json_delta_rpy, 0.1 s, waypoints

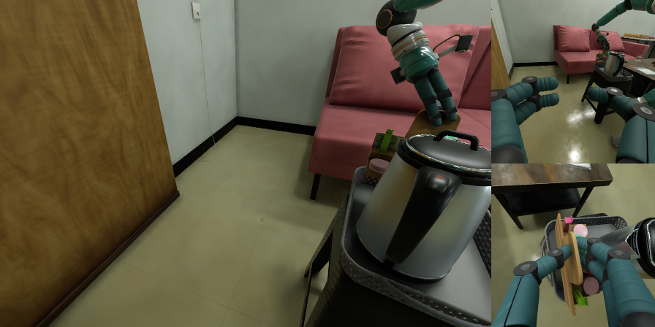R 228 -633 196, -66 10 -75, -20 93 30, 0, tips 0 -9 144, 12 8 146, -12 6 146. L 480 274 267, 11 -99 -6, -99 -11 4, 34, tips 0 26 130, 12 -25 131, -12 -25 130. Base. Head -39 32. Camera 154 -57 342, 66 -54 -52, -63 -78 0

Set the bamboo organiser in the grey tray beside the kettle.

{"right": {"position": {"x": -14.1, "y": -1.5, "z": -10.0}, "rotation": {"roll": 0.6, "pitch": 1.1, "yaw": 0.0}, "grip": 0.01, "thumb": {"thumb_x": 0.0, "thumb_y": 20.0, "thumb_z": -10.0}, "index": {"index_x": 0.0, "index_y": -21.9, "index_z": -12.7}, "middle": {"middle_x": 0.0, "middle_y": -20.9, "middle_z": -12.0}}, "left": {"position": {"x": 0.4, "y": 0.0, "z": -0.5}, "rotation": {"roll": 0.0, "pitch": -0.6, "yaw": 0.1}, "grip": 0.28, "thumb": {"thumb_x": 0.0, "thumb_y": 0.5, "thumb_z": 0.5}, "index": {"index_x": 0.0, "index_y": -0.5, "index_z": 0.1}, "middle": {"middle_x": 0.0, "middle_y": -0.1, "middle_z": -0.1}}, "base": {"forward": 0.2, "left": 0.1, "turn_left": -0.1}, "head": {"pan": 0.3, "tilt": 0.0}}
